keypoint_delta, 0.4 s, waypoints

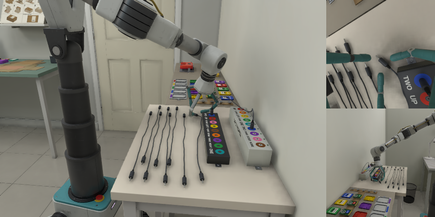R 141 424 968, -18 94 30, 48 35 -80, 47, tips 0 -30 168, 26 15 168, -26 15 167. Base. Camera 426, 0 38 93, 100 0 0

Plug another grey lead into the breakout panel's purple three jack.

R499516495517505495496496513t500508500i493496500m506497500
